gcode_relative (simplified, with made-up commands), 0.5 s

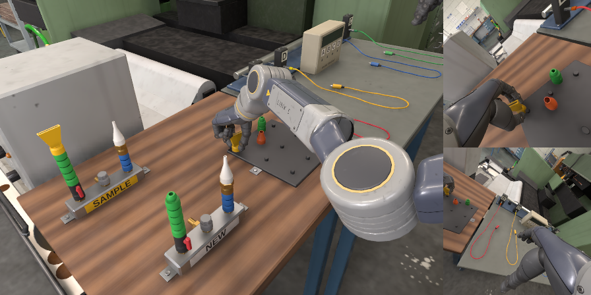R 493 -131 1160, 0 0 -100, 100 0 0, 96, tips 15 -12 123, 21 106 124, 4 106 125, -13 107 122, -28 104 102. L 704 278 907, 0 -1 -100, -99 -14 0, 15, tips 15 -30 124, 24 -60 125, 6 -60 125, -10 -41 63, -21 -40 57. Base. Camera 181 642 1369, 68 -42 -60, -56 -83 -5

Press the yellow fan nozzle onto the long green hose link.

T1 G91 G1 X0.4 Y0.1 Z-0.2
T2 G91 G1 X-6.1 Y8.0 Z31.0 A0.4 B0.2 C0.5 S0.0
T2 M100 (index) 0.0 1.4 -1.2
T2 M100 (middle) -0.6 1.5 -0.5
T2 M100 (ring) 0.1 0.0 -4.7
T2 M100 (little) 0.2 -0.8 -3.1
